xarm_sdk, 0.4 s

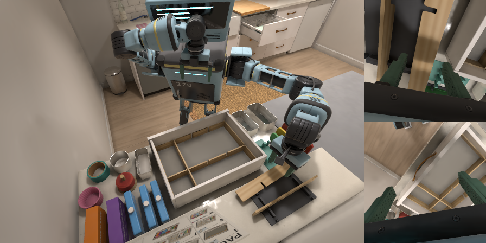R 293 59 363, 0 0 -100, 0 100 0, 110. L 554 442 177, 2 3 -100, -73 -68 -4, 61. Base. Camera 957 198 802, -65 -21 -73, -26 97 -6
right.set_servo_cartesian([292.9, 59.0, 363.2, 180.0, 0.0, -180.0])
right.set_gripper_position(850)
left.set_servo_cartesian([554.4, 441.7, 176.7, -177.8, 0.2, -46.8])
left.set_gripper_position(471)
base.move(0.0, 0.0, 0.0)

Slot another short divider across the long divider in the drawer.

right.set_servo_cartesian([293.0, 59.1, 363.2, 180.0, 0.0, -180.0])
left.set_servo_cartesian([555.6, 443.0, 142.6, -177.8, 0.2, -46.7])
base.move(0.1, -0.1, 0.0)
